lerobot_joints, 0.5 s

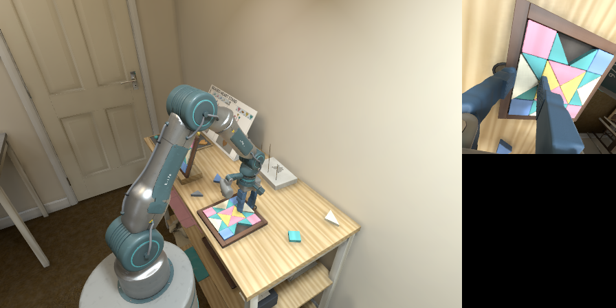R joints 11 30 113 3 47 -81, 471 -73 34, -18 7 -98, -91 37 20, 41. Torso joints 142. Base. Camera -205 -511 840, 68 49 -55, 58 -82 -1
{"j1.pos": 10.7, "j2.pos": 30.4, "j3.pos": 113.5, "j4.pos": 3.0, "j5.pos": 47.2, "j6.pos": -81.0, "grip.pos": 46, "t1.pos": 142.2, "forward.pos": 0.0, "left.pos": 0.0, "turn_left.pos": 0.0}

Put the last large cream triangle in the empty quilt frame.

{"j1.pos": 10.7, "j2.pos": 29.5, "j3.pos": 113.3, "j4.pos": 3.0, "j5.pos": 48.3, "j6.pos": -80.9, "grip.pos": 63, "t1.pos": 142.2, "forward.pos": 0.0, "left.pos": 0.0, "turn_left.pos": 0.0}
